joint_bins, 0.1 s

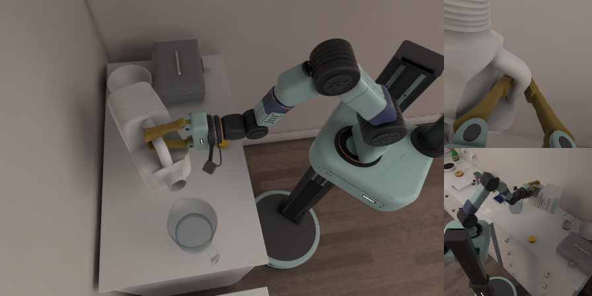R joints 54 39 118 -10 -63 -82, 374 -380 294, 70 -71 -7, 0 -10 100, 16. Torso joints 922. Camera 558 -91 832, -42 -25 -87, -58 81 4

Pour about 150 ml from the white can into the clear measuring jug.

126 131 127 131 126 123 0 128
